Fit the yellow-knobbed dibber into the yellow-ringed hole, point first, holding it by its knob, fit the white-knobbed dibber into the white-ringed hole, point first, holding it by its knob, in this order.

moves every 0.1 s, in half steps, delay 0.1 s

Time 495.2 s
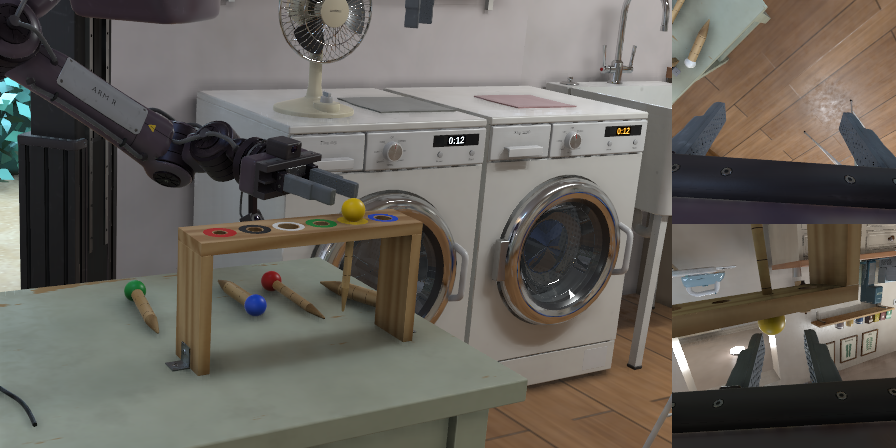C515 R506577567577517439562499578038e392535578 L534529651500600500526500597110e506455720

R489500567522502528500
R493504570524502528505e508510505
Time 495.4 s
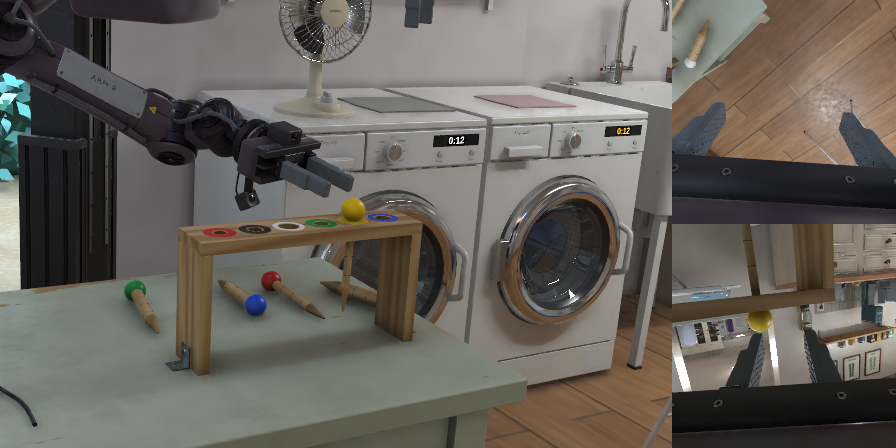C515 R505577572575527440563499578038e391535579 L534529651500600500526500597110e506455720

R497510570522504528500e515526515
R501514568522504528500e520540527
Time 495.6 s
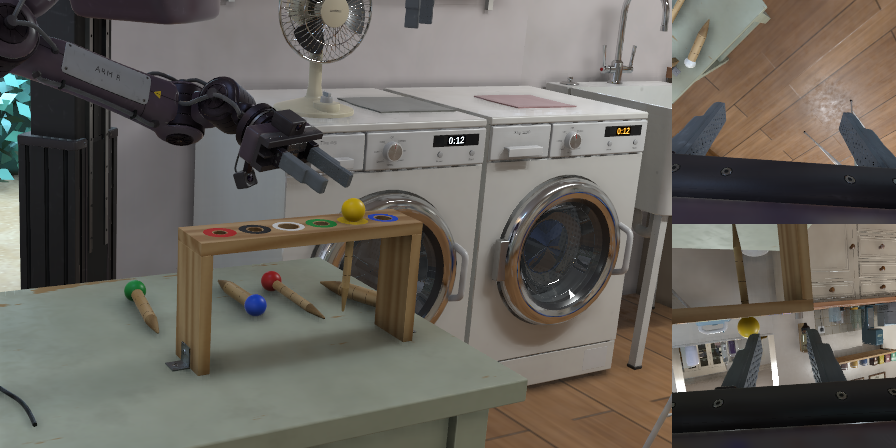C515 R505578580571540441564499577043e393538580 L534529651500600500526500597110e506455720

R505520569524502530500e530548536
R509524565524502530503e539552539
